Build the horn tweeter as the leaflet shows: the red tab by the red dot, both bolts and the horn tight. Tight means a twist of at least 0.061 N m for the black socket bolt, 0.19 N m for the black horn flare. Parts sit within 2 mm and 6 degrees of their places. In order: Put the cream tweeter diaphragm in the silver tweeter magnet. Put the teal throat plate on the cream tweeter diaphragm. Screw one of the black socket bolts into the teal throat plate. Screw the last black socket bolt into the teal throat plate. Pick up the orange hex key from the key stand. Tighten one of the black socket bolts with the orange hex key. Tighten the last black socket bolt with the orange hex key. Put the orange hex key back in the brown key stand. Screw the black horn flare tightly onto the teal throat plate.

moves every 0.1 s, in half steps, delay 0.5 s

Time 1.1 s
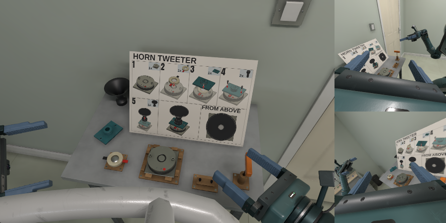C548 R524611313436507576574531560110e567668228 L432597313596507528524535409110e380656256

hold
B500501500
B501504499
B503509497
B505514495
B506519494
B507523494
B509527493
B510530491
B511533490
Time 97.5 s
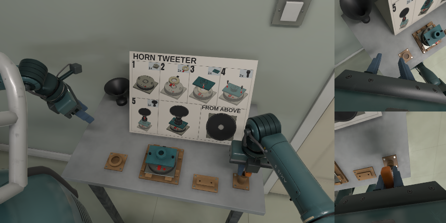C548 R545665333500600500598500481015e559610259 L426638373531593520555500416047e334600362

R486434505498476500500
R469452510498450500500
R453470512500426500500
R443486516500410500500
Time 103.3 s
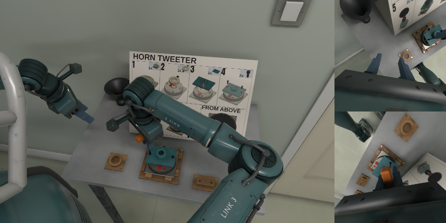C548 R473652353499600499452500588015e533609308 L426638373531593520555500416047e334599362

R500504502500576500500
R500504500500540500500
R500504500
hold
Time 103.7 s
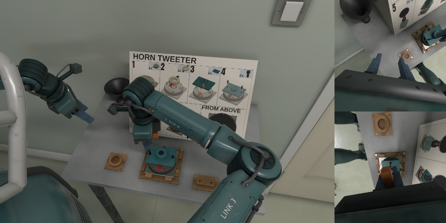C548 R473652353499600500520501598015e533610308 L426638373531593520555500416047e334599362

hold
R500504500498512500500
R500504500498536500500
R500504500500554500500
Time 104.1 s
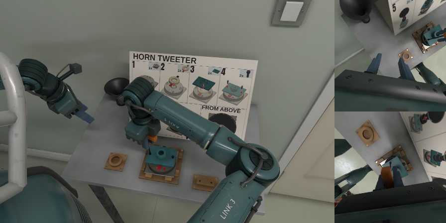C548 R473652353499600500552500585015e533611308 L426638373531593520555500416047e334599362

R500504500500562500500
R500504500500562500500
R500504500500562502500
R500504500500562500500
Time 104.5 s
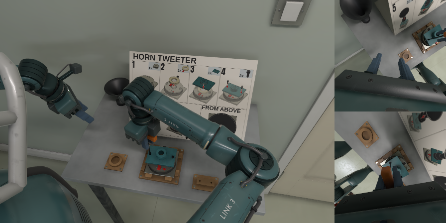C548 R473652353500600499562501579015e532612309 L426638373531593520555500416047e334599362

R500504500500562500500
R500504500500564500500
R500504500500562500500
R500504502500562500500
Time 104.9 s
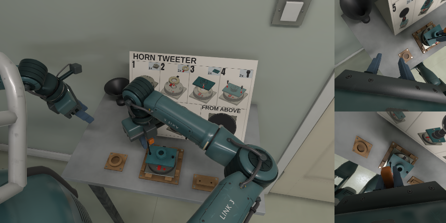C548 R473652353499600500590501544015e532613308 L426638373531593520555500416047e334599362

R500504502498562500500
R500504500500556502500
R500504500500540500500
R500500500500490500500
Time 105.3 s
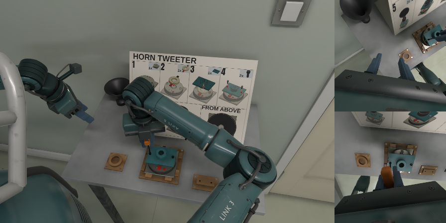C548 R473652353499600500600501500015e532614308 L426638373531593520555500416047e334599362

hold
hold
hold
hold
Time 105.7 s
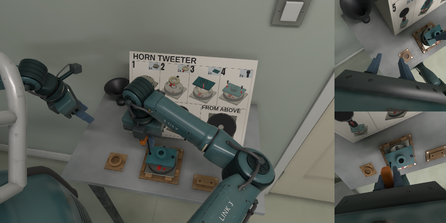C548 R473652353499600500593501464015e531615308 L426638373531593520555500416047e334599362

R500500500500506500500
R500502500500528500500
R500504500500544500500
R500504502500532500500
R500504502498514500500
hold
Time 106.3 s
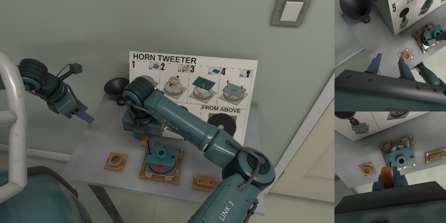C548 R473652353499600499596500473015e532615308 L426638373531593520555500416047e334599362

R500504500500502500500
hold
hold
R500504500500488500500e504488500
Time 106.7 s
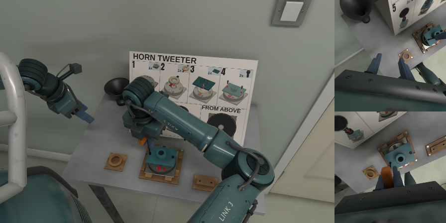C548 R473652353500600499589500453015e531616309 L426638373531593520555500416047e334599362

R500502500500476500500e510470501
R500492500500480500500e510460503
R500478500500488500500e508460503
R502464500500482500500e508452503
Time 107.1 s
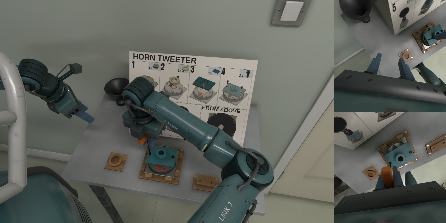C548 R473652353500600499588500453015e531616309 L426638373531593520555500416047e334599362

R506462498500466500500e508446501
R512472499498440500500e508462497
R514484497498418500500e513480491
R514496497500404500500
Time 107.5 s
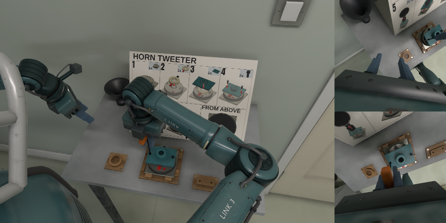C548 R473651353500600499593500463015e533609309 L426639373531593520555500416047e334599362

R514498497500400500500
R516498499500400500500
R516500497500400500500
R516500497500398500500
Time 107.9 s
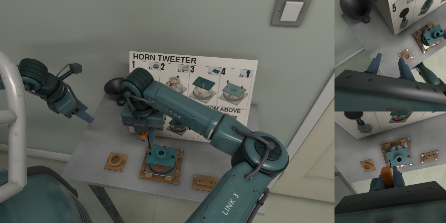C548 R475645353500600499600500495015e535601308 L426638373531593520555500416047e334598362

R516500497500398500500
R514500497500398500500
R514500497500396500500
R516500497500398500500
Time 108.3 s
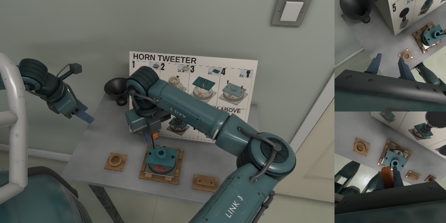C548 R478644352500600499579501562015e537600306 L426638373531593520555500416047e334599362

R516500499498398500500
R516500499498398500500
R516500497500398500500
R516500497500398500500
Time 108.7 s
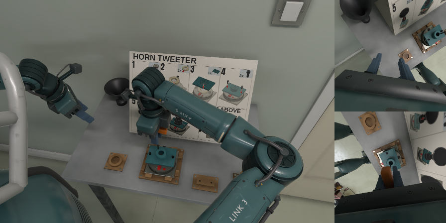C548 R481644352500600500516500599015e539600304 L426638373531593520555500416047e334599362

R516500497500396500500
R516500497500396500500
R516500497500398500500
R516500497500400498500
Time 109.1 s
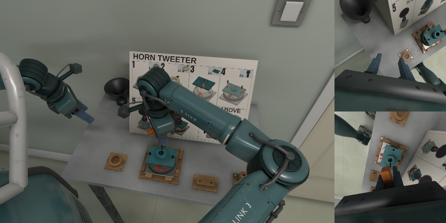C548 R485644351500600499446501584015e541600302 L426638373531593520555500416047e334599362

R514500499498402498500
R512506499498414498500
R510514499500434500500
R506518498500460500500
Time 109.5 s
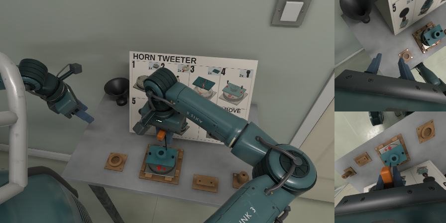C548 R488644351499600500403500526015e543601300 L426638373531593520555500416047e334599362

R502516498500482500500
R500510500500494500500
hold
hold
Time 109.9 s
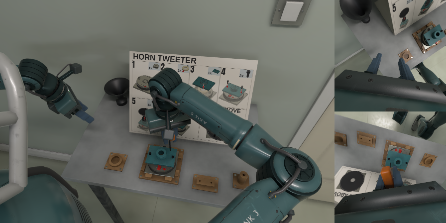C548 R491645350501600499408500461015e544601298 L426638373531593520555500416047e334599362

hold
R500502500500496500500
R502506498500490502500
R502508496500486502500
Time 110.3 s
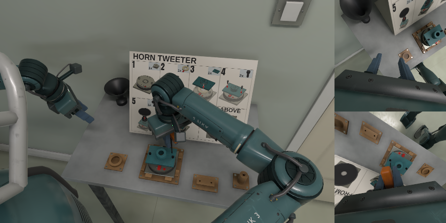C548 R492648350500600499414500450015e544602298 L426638373531593520555500416047e334599362

R502508494500484502500
R502510496500486500500
R502512498
R502512500
R500512500
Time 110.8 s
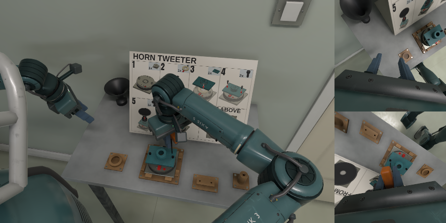C548 R492649350500600499416499446015e545603297 L426638373531593520555500416047e334599362

R500510500
hold
hold
R500506500500514500500
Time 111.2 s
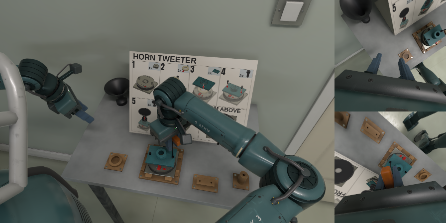C548 R492651349499600499420499440015e545604296 L426638373531593520555500416047e334599362

R500504500500550500500
R500504500500582500500
R500504500500594500500
R500504500500598500500
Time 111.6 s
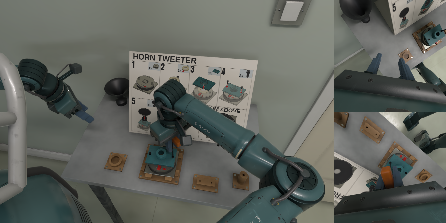C548 R492652349499600499420499440015e545604296 L426638373531593520555500416047e334599362

R500504502500598500500
R500504502500598500500
R500504502500598500500
R500504500500598500500
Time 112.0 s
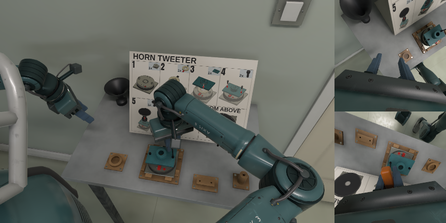C548 R492652349499600499401499484015e545605296 L426638373531593520555500416047e334599362

R500504500500598500500
R500504502500596500500
R498504502500596500500
R498500502500598500500
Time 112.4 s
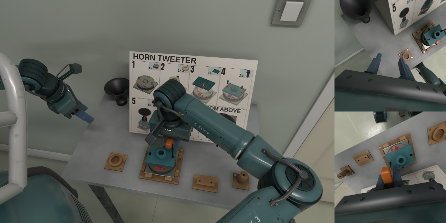C548 R492652349499600499414500551015e545606296 L426638373531593520555500416047e334599362

R500502500502596500500
R500502500502596500500
R500504502500596500500
R500504502500596500500
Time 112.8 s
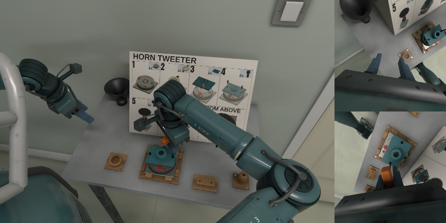C548 R492652349499600499466501594015e545607297 L426638373531593520555500416047e334599362

R500504502500576500500
R500504502500540500500
hold
hold
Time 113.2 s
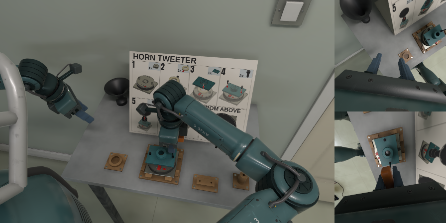C548 R492652349500600499534501594015e544608297 L426638373531593520555500416047e334599362

R500504500502504502500
R500504500502524500500
R498504502500548500500
R500504502500560500500
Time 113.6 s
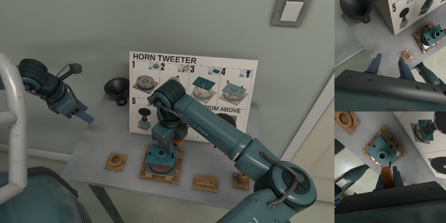C548 R492652349500600499564501576015e544609297 L426638373531593520555500416047e334599362

R500504502500562500500
R500502500500562500500
R500504500500562500500
R500504500500562500500
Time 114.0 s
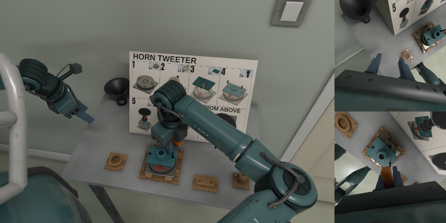C548 R492652349500600499577501564015e544610297 L426638373531593520555500416047e334599362

R500504502500564500500
R500504502500564500500
R500504502500562500500
R500504502502562500500
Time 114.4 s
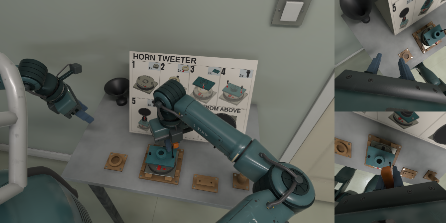C548 R492652349499600499597501524015e544610297 L426638373531593520555500416047e334599362

R500504502502564500500
R500504500500564500500
R500504500500562500500
R500504500500548500500
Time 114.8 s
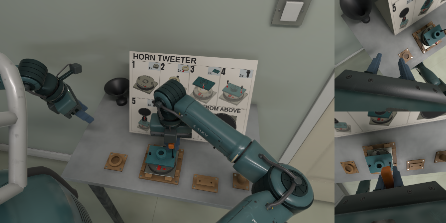C548 R492652349499600499598500480015e544612297 L426638373531593520555500416047e334599362

R500504500500532502500
R500500500500490500500
hold
hold
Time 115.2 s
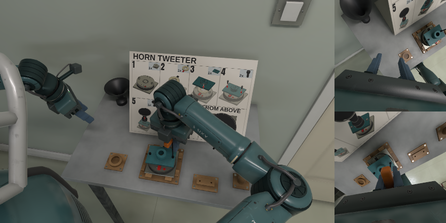C548 R492652349500600500579500439015e543613297 L426638373531593520555500416047e334599362

hold
hold
R500500500500508500500
R500502500500532500500
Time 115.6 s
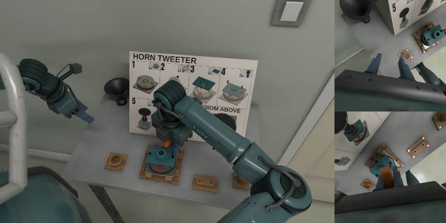C548 R492652349500600500577500436015e543613297 L426638373531593520555500416047e334599362

R500504500500544500500
R500504500500528500500
hold
hold
R500504500500490500500e504490498 L501502510494488500500
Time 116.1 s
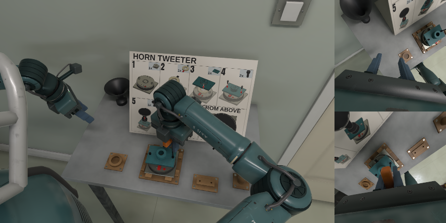C548 R492652349500600500574500433015e543613297 L426638373531593520555500416047e334599362

R500502500500478500500e506474500 L504504524488474499460
R500494500498480500500 L507508545482452497460
R504482500 L509512559476432496460
R514466497500494500500e511470493 L509512569472418498467
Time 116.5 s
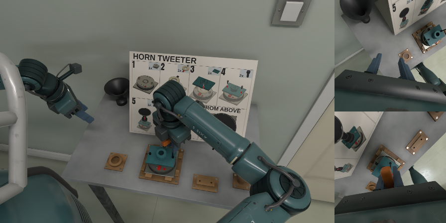C548 R492652349500600500562500422015e543613297 L426638373531593520555500416047e334599362

R531462490502488500500e522460478 L510512573470414498500
R558472482500480500500e534468456 L510512573472412500500
R582486476498474500500e541484437 L510512573474410500500
R599498472498470500500 L510510573478408502500
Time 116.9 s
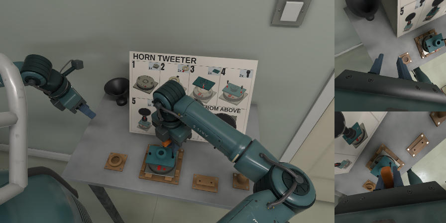C548 R492652349500600499570499429015e544609297 L427640379528594518573491433028e338600365

R605502468500466500500 L510510573480408504500
R605506468500464500500 L514512573482410505500
R607506468500464500500 L520512576483408507500
R607506470500466500500 L526512576487408507500
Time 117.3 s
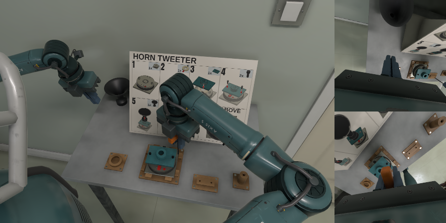C548 R501645347500600500577500436015e550603289 L429642394518598512598482491000e348600370

R603506472500466498500 L528512574489412509500
R584512477500472498500 L523516562491426509500
R562518481500480498500 L516520547495444508500
R535518489500488500500 L510520527500468504500
